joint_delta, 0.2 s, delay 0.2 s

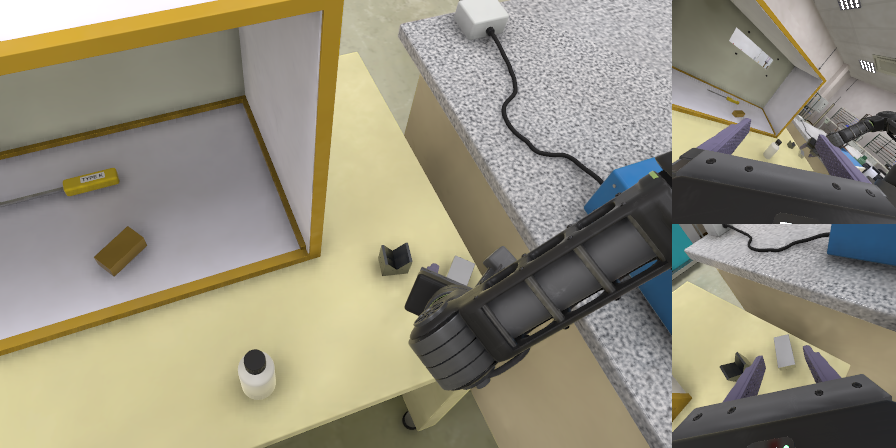R joints -97 -51 -139 139 38 -80 150, 300 -484 58, 12 -64 -76, -98 -18 0, 65. L joints 40 35 7 133 73 66 32, 417 87 265, 36 -93 -7, -83 -36 42, 110. Torso joints 521. Camera 284 -86 771, 25 -45 -86, -82 -57 7

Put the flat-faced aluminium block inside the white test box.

R500467460432462541485481 L500499500500500500500500
